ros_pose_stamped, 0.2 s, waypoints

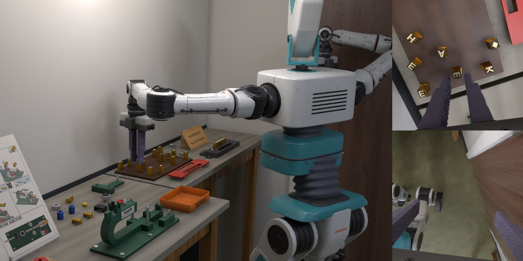R 280 -340 241, 0 0 -100, 0 -100 0, 128. L 392 468 59, 0 0 -100, -96 -28 0, 24. Base. Camera -1238 1365 632, 79 -56 -24, -57 -82 2
right_pose: {position: {x: 0.2804, y: -0.3400, z: 0.2406}, orientation: {x: 1.000, y: -0.001, z: 0.000, w: 0.000}}
right_gripper: {position: 0.1280}
left_pose: {position: {x: 0.3924, y: 0.4680, z: 0.0591}, orientation: {x: -0.800, y: 0.600, z: 0.001, w: 0.001}}
left_gripper: {position: 0.0240}
base: {forward: 0.0000, left: 0.0000, turn_left: 0.000}

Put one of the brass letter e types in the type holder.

left_pose: {position: {x: 0.3932, y: 0.4675, z: 0.0495}, orientation: {x: -0.800, y: 0.600, z: 0.001, w: 0.001}}
